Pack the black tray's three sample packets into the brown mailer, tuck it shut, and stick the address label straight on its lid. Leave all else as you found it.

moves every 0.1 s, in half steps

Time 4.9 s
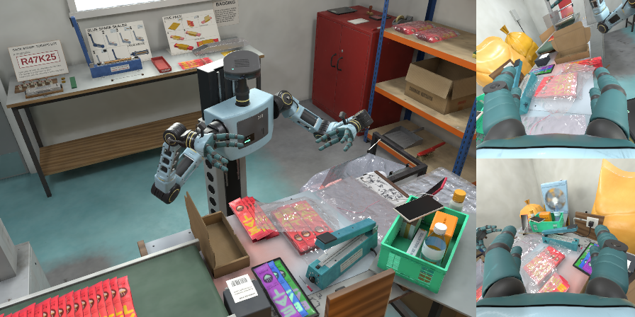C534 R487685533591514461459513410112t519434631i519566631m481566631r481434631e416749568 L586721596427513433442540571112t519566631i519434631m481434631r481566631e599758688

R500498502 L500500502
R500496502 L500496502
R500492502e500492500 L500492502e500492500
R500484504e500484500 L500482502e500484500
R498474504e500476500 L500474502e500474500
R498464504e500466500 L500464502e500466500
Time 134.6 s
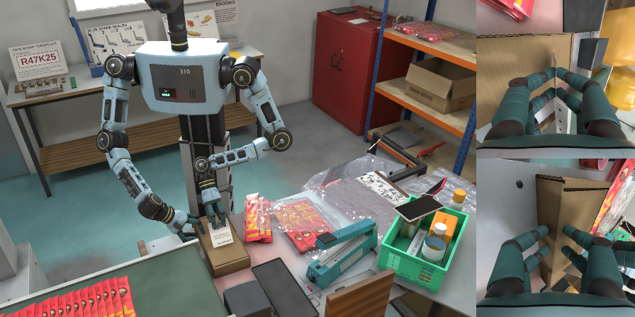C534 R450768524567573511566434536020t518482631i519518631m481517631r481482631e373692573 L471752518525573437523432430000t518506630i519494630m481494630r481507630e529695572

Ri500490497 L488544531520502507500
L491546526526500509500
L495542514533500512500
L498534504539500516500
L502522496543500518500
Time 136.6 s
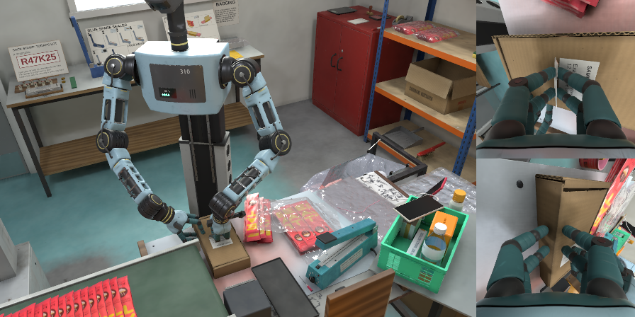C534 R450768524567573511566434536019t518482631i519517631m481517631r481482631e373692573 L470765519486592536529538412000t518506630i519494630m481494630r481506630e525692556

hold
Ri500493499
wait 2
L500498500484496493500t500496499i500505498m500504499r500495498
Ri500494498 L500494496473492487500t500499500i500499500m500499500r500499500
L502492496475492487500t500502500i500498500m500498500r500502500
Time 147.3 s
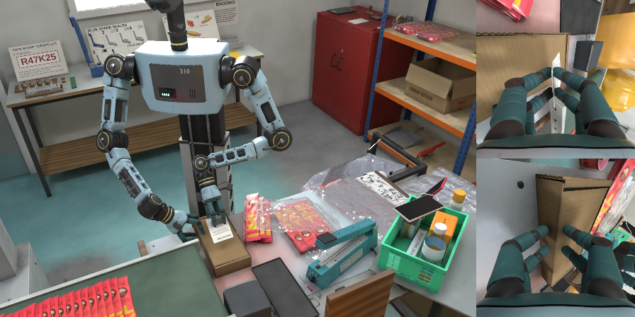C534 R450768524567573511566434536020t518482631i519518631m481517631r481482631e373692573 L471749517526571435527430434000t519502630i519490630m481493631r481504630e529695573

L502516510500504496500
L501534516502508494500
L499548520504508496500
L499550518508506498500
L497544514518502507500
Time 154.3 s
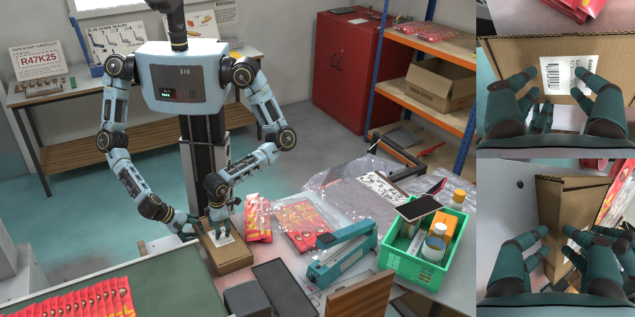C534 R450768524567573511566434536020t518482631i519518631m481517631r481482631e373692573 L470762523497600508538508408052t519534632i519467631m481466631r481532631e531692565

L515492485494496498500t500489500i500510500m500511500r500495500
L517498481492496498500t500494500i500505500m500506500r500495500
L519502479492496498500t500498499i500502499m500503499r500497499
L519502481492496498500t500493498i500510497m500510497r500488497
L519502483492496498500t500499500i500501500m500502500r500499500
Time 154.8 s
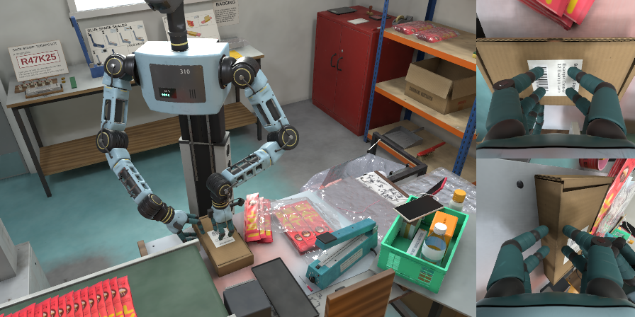C534 R450768524567573511566434536020t518482631i519518631m481517631r481482631e373692573 L474762519498600503540503409030t519523630i519477630m481478630r481522630e533691565

L515502485t500494499i500508498m500508498r500493498
L510502490494498498500t500502501i500498501m500497501r500503501
hold
L502500500498500500500
hold
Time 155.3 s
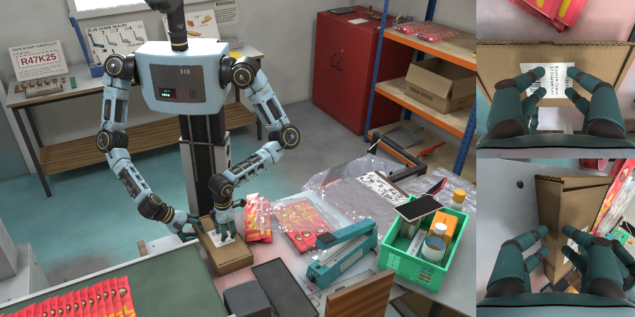C534 R450768524567573511566434536020t518482631i519518631m481517631r481482631e373692573 L476762517499600500541500409031t519524631i519477631m481477631r481523631e534691565

hold
hold
Ri500494498 L500508500
L500516500
L500518500
L500516500
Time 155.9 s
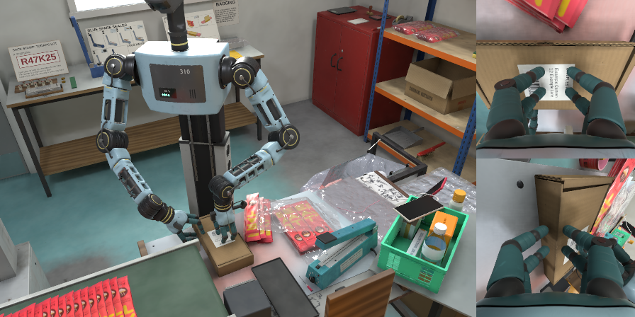C534 R450768524567573511566434536020t518482631i519518631m481517631r481482631e373692573 L476764517499600500541501409031t519524631i519476631m481476631r481524631e533691565

Ri500494498
L500506502
hold
L498506500
L490506498
L478506493r500501501
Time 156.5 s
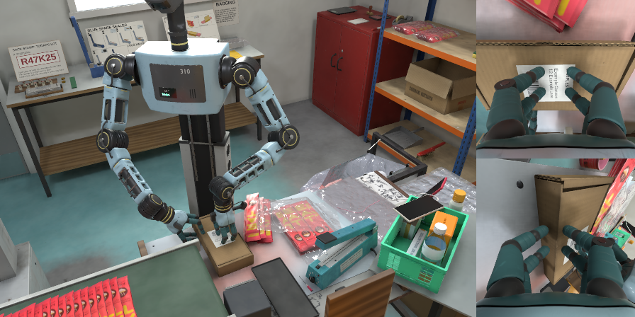C534 R450768524567573511566434536020t518482631i519518631m481517631r481482631e373692573 L476765517499600500541500409031t519524631i519476631m481476631r481523631e533691564

L471506489
L469506488t499500500
L476506491r500502501
Lm500499501
L492506500
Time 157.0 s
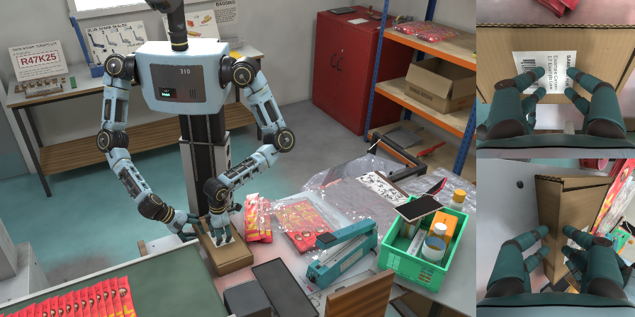C534 R450768524567573511566434536020t518482631i519518631m481517631r481482631e373692573 L471765515499600500541500409031t518524631i519476631m481477631r481523631e529693562

Ri500495499 L496504504r500503501
L498500508
L501494516m500498501
L508492532t501500500r500503501
Ri500494499 L514496547r500501501
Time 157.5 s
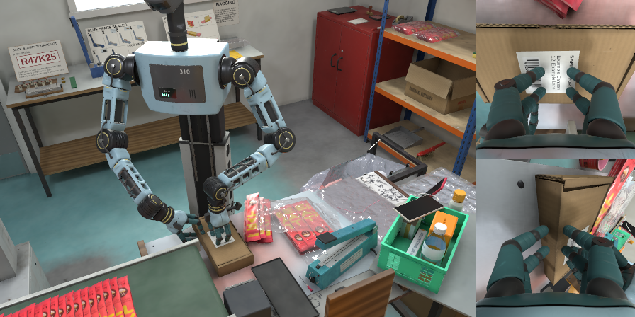C534 R450768524567573511566434536020t518482631i519518631m481517631r481482631e373692573 L471764517499600500541500409031t518524631i519476631m481476632r481525631e530692563

L514504545m500500499r500499500
L510512535
L505510520
hold
Ri500495499
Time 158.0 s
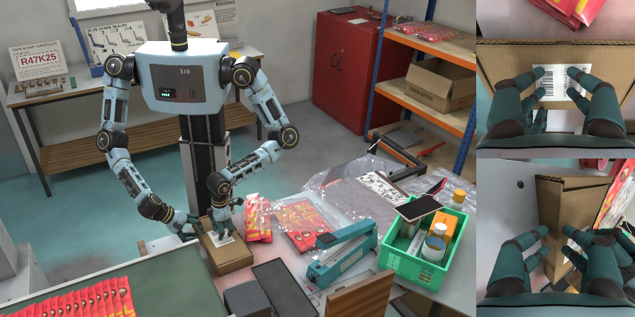C534 R450768524567573511566434536020t518482631i519518631m481517631r481482631e373692573 L473765523499600499541500409031t519524631i519476631m481476631r481526631e534691567

L502506504r500497499
Lr500496499
L500506502
L492506498m500500501r500496500
L480504493r500496500
L470504491t499500500
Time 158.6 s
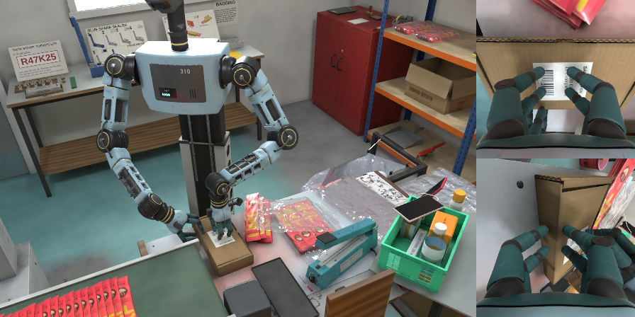C534 R450768524567573511566434536019t518482631i519517631m481517631r481482631e373692573 L472765522499600500541500409031t519524631i519476631m481477631r481523630e533692566

L469504488e464514492
L476506491
L486506495t500501500m500498501r500501501
hold
Lm500497501r500502501
Lr500503501
Lr500504501
Ri500496499 Lm500496501
Lm500496502r500505502
Lm500495502
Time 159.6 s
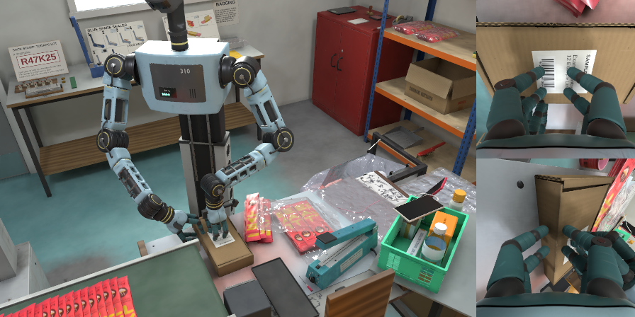C534 R450768524567573511566434536020t518482631i519518631m481517631r481482631e373692573 L468765521499600500541500409032t518524631i519476631m481478631r481521631e529694566

Lr500506502
R494496500t500488500i500509500m500512500r500488500 L498498500t500512500i500488500m500481501r500520501
R486482495t500482500i500518500m500518500r500482500 L498486500t500519500i500481500m500470500r500531500
R476466499i500520499r500484500 L500470508496500496500i500482500m500469498r500533498
R464452506i500513500e440488507 L501454522484500491500t500509500m500485498r500519498
R455444518i500505500 L502446540475500487500m500500499r500501499
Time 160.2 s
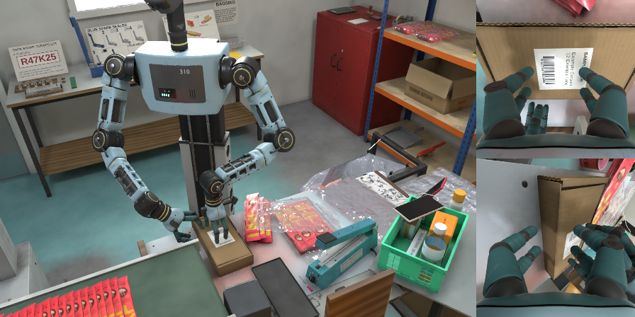C534 R446764524567574511566435536054t518465631i519535631m481534631r481466631e368691573 L468761521500600497541497409067t518542631i519459631m481449631r481552630e530693566

R449440528 L503442554467500482500m500507501r500492501
R444440531i500499500 L503440560463500482500m500507501
R442442533 L503440562461500480500
R442442533 L503440562459500480500r500497500
R444442533 L503438560459498480500
